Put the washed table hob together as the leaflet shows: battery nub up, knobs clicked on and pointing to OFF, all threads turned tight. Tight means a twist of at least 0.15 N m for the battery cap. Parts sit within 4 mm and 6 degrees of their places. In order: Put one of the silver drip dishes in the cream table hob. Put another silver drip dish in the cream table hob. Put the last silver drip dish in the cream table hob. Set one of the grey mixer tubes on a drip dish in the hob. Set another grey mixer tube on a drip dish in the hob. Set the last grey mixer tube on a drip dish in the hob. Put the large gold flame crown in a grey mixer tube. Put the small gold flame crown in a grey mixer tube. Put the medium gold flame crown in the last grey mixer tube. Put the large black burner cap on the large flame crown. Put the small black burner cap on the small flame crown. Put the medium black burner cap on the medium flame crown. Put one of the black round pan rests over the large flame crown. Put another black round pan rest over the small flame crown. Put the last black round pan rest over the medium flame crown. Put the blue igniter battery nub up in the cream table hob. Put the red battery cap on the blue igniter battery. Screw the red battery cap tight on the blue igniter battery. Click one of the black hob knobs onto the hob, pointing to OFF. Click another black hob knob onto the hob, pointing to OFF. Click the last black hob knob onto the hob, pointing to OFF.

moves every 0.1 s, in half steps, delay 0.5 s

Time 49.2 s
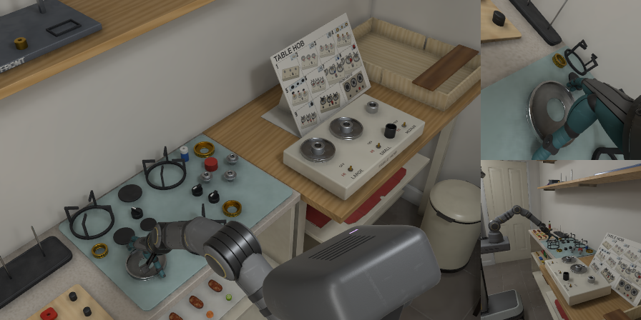C541 R430782466499600501428499569080t512472592i518607592m504607594e492689402

Ri500500499m500493503
Rt500498499i500501499m500494503
Rt500502501i500496502m500499500
Rt500507503i500493504m500497500
Rt500511505i500490504m500495500
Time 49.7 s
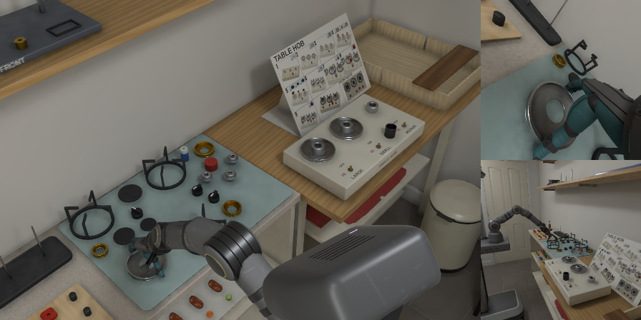C541 R430782466499600501428499569080t512477596i518599599m504599600e492689402

Rt500511504m500494501
R500498500t500509504i500490504
R500488500m500493502
R500470500t499507503
R501446502
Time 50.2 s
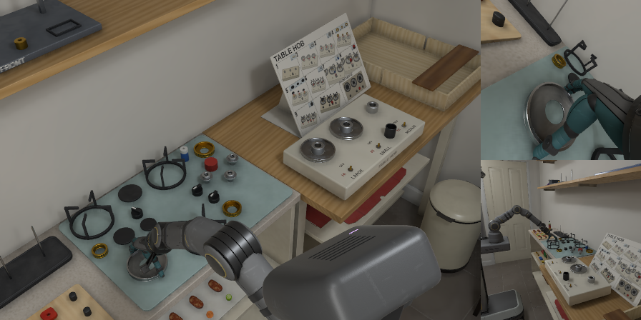C541 R430781466499600501428499569080t513479597i518597600m504596602e492689402

R501422502
R501400502
R510390506
R523392515
R548412532500502500500
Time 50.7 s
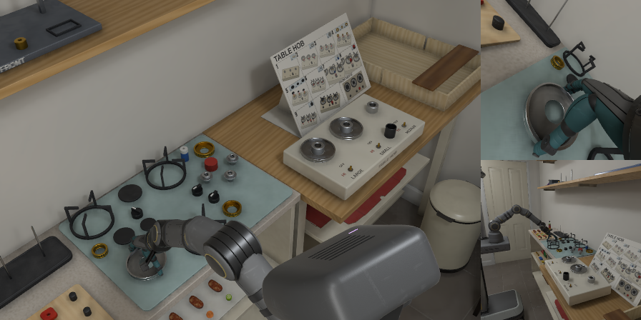C541 R430778466499600501427499569080t513480598i518597600m504596602e492688401

R571442547
R590472557
R594490560t498506502i499490503m500492502
R585496556e532498527
R570500545500502500500
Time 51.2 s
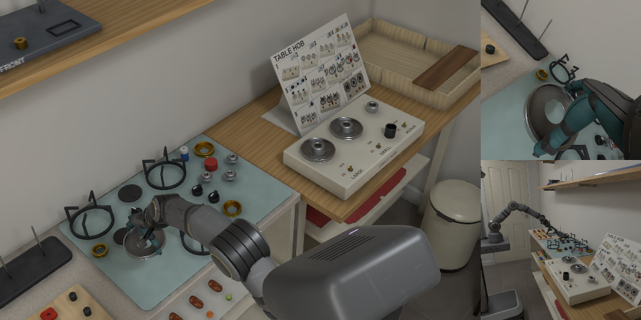C541 R432757468499600501428499569080t513480598i518597600m504596602e495679394

R548500532
R526500516
hold
hold
hold
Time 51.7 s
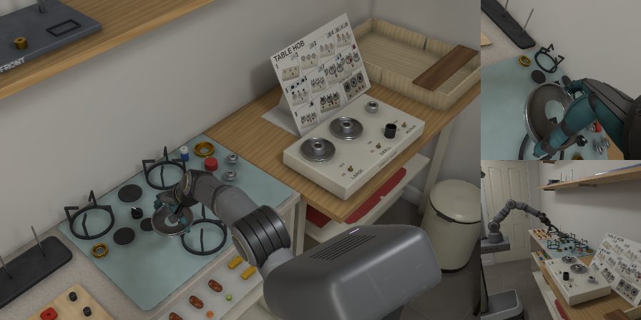C541 R451752480499600501428499570080t513480598i518596600m504596602e505675399

hold
B500497500
Rt498505502 B499492500
B498486500
B497479500
B496473499
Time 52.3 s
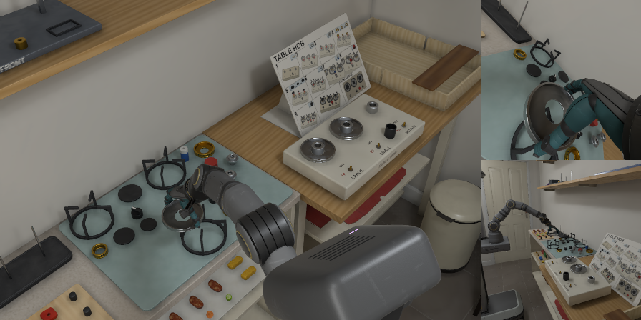C541 R456752483499600501429499570080t513480598i518596600m504596602e507675400

B496468499
B495463499
B494457499
B494452499
Rt500505502m500492502 B493447499
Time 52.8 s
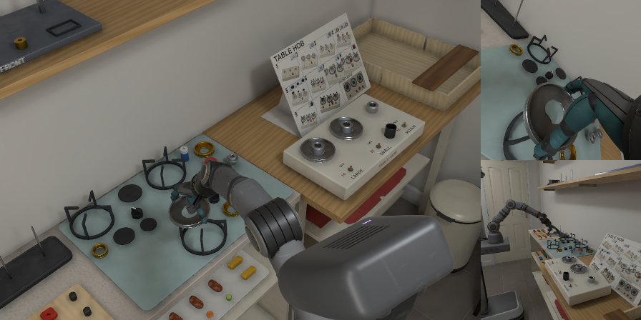C541 R461752487499600501429499570080t512479598i518596600m504596602e511675404

B492443499
B492439499
B492436499
B491433499
B491431499
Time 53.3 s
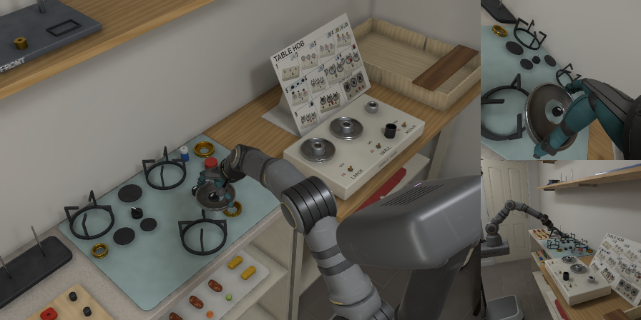C541 R479752502499600501429499570080t512479598i518596600m504596602e527675417

B490429499
B490427499
B490426499
B490425498
B490425498
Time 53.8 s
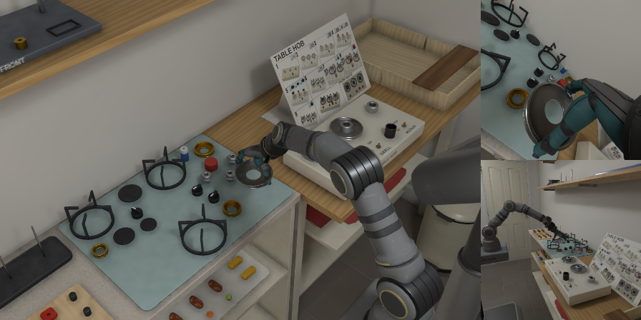C541 R506752524499600501429499571080t513479598i518596600m504596602e553675438

B490426499
B491427499
B491428499
B491430498
B491433498
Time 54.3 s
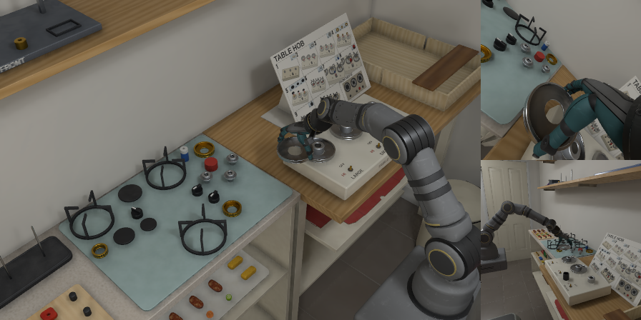C541 R541752551499600501430499571080t513479598i518596600m504596602e591675468

Rt498505502 B491436499
B491439499
B492443499
B493447499
B494452499
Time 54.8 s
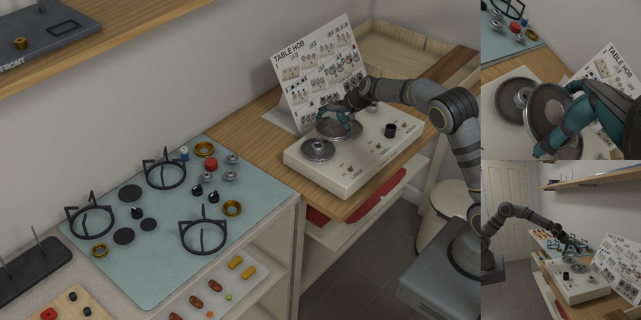C541 R571752576499600501430499571080t513479598i518596600m504596602e620675492

B495457499
B495462500
B496467500
B496473499
B497479499
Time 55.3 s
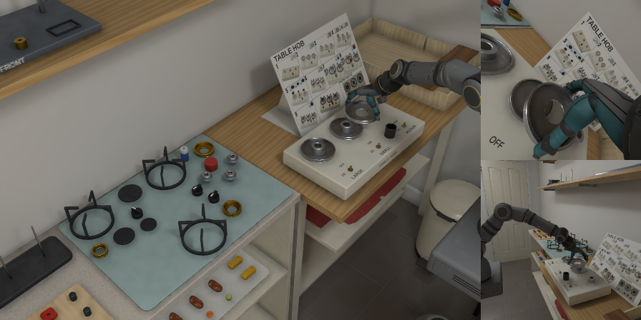C541 R593752593499600501430499572080t512479598i518596600m504596602e640675508

B498485500
B499491500
hold
hold
R480498497
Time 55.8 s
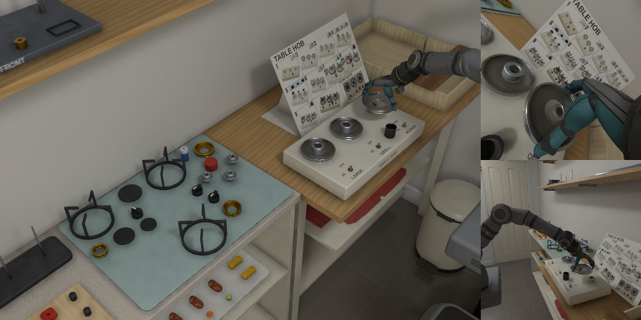C541 R608752605499600501430499572080t512479598i518596600m504596602e656675520

R468498494
R468500494
hold
hold
hold
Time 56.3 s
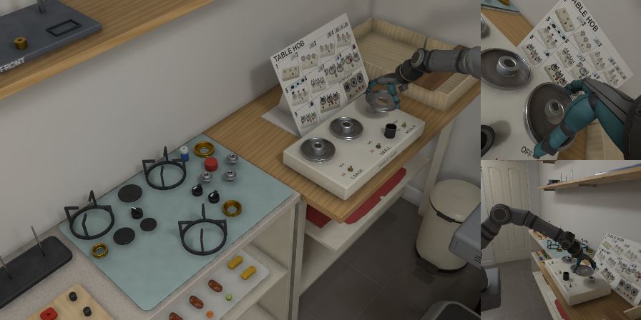C541 R610752606499600501430499572080t512479598i518596600m504596602e659676523

hold
hold
R503498501
hold
hold
R501498502
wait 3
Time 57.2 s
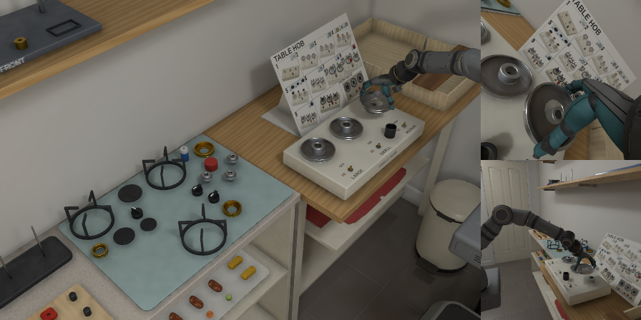C541 R606752606499600501430499572080t512479598i518596600m504596602e657676522

R502510517
R504520534498500501500
R507528544
R506526542
R505524531
R502520521
R501518515
